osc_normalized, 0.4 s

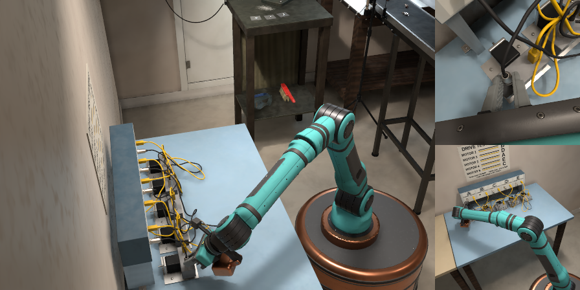R 880 336 66, 54 -39 -75, -59 -81 0, 16. Base. Camera 1072 1379 1283, -23 -77 -59, -95 31 -4

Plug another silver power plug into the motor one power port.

[-0.002, 0.006, 0.001, 0.000, 0.000, 0.000, 0.43, 0.000, 0.000, 0.000]
